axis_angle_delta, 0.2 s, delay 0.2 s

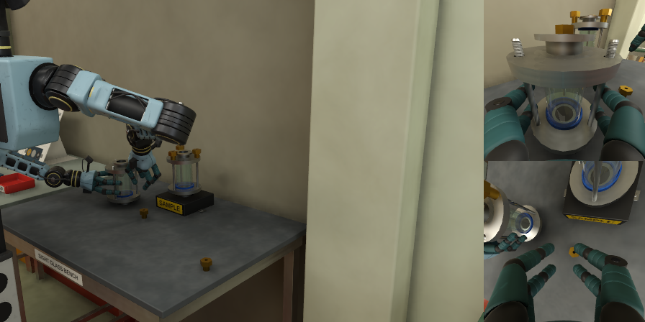R 398 -164 134, 33 30 -90, 4 -95 -30, 27, tips 19 -22 131, 19 21 131, -19 21 131, -19 -21 131. L 469 22 74, 62 -76 -17, -78 -63 0, 84, tips 19 50 131, 19 -51 132, -19 -51 132, -19 50 132. Base. Camera -738 -1191 617, 84 48 -27, 50 -87 0

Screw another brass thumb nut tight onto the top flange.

right position: -2.4 -1.6 -4.9; rotation: -0.26 -0.42 0.87 46.2; thumb: 0.0 -0.1 0.0; index: 0.0 0.0 0.0; ring: 0.0 0.0 0.0
left position: 0.0 0.0 0.0; rotation: -0.08 0.89 -0.45 0.2; gripper: 6.9; thumb: 0.0 -2.1 0.1; index: 0.0 3.0 -0.1; middle: 0.0 3.0 -0.1; ring: 0.0 -2.6 -0.1
base: 0.0 0.0 0.0
